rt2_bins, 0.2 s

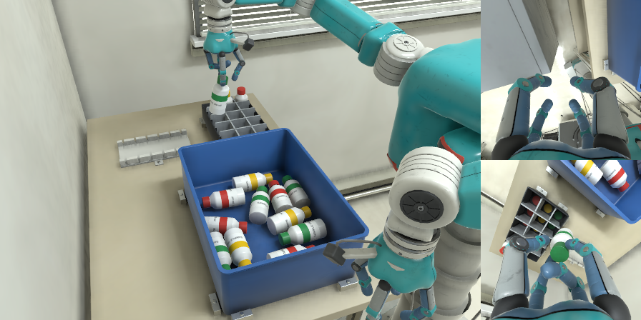R 387 -545 253, 0 1 -100, 92 -38 0, 1, tips 0 -31 123, 19 0 127, 0 -17 79, -19 0 127. L 482 123 201, -1 1 -100, 27 -96 -1, 43, tips 0 28 123, 28 0 123, 0 -28 123, -28 0 123. Base. Camera 818 296 693, -40 -69 -60, -86 50 -1

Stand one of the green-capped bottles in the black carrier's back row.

0 117 88 127 128 128 95 254 128 128 128 128 128 128 128 128 128 128 128 128 128 128 128 128 128 128 169 128 128 128 128 128 128 128 128 128 128 128 128 128 128 128
